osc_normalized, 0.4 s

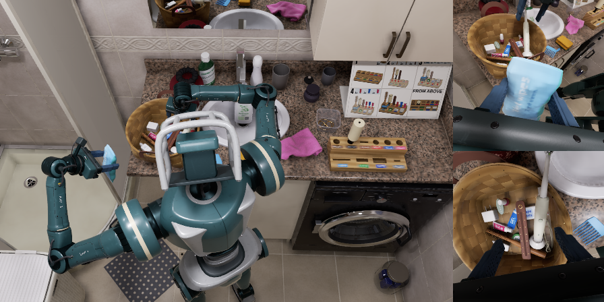R 486 -116 1059, 23 5 -97, -67 -72 -19, 84. L 397 200 1131, 14 -77 -63, -98 -18 0, 61. Base. Camera -460 182 2327, 48 -25 -84, -49 -87 -2

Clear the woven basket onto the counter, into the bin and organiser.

[0.208, 0.141, -0.207, 0.113, 0.012, -0.077, -0.53, 0.000, 0.000, 0.000, 0.000, 0.000, 0.000, -0.07, 0.000, 0.000, 0.000]
